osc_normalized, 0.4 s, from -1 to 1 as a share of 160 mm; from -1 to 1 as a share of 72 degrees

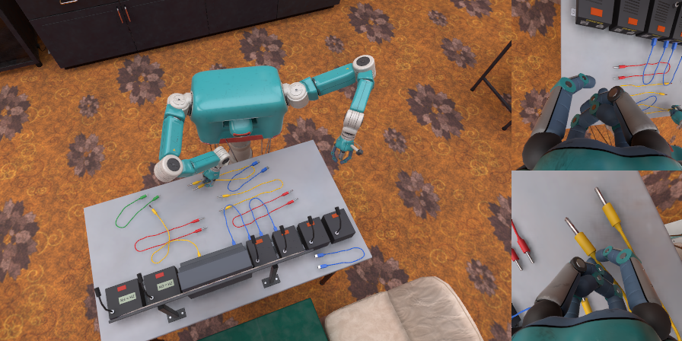R 275 -205 43, 20 -45 -87, -34 80 -50, 0, tips 0 17 96, 7 0 121, 0 -16 70, -8 0 121. L 361 414 293, 38 -17 -91, 82 -38 42, 0, tips 0 -17 97, 12 0 123, 0 16 71, -12 0 123. Base. Camera 1073 -75 1659, -46 7 -88, 13 99 1

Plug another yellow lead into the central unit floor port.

[0.088, 0.172, 0.631, -0.029, -0.009, -0.271, 1.00, 0.000, 0.000, 0.000, 0.000, 0.000, 0.000, 0.000, 0.000, 0.000, 0.000, 0.000, 0.000, 0.000, 0.000, 0.000, 0.000, 0.000, 0.000, 1.00, 0.000, 0.000, 0.000, 0.000, 0.000, 0.000, 0.000, 0.000, 0.000, 0.000, 0.000, 0.000, 0.000, 0.000, 0.000]
